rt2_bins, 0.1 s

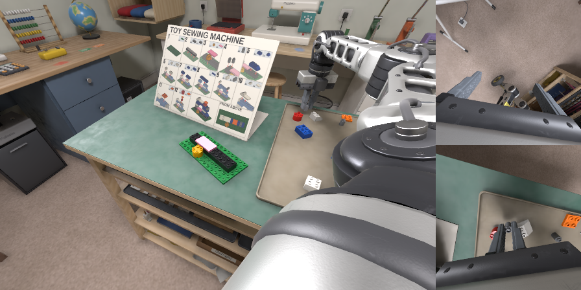R 280 -732 47, 0 0 -100, -70 -72 0, 14. L 301 471 123, 0 0 -100, 72 -69 0, 110. Base. Head -47 42. Camera 97 -61 407, 51 -54 -67, -73 -68 0

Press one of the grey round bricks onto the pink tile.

0 120 139 136 128 128 128 255 128 128 128 128 128 128 0 128 128 128 128 128
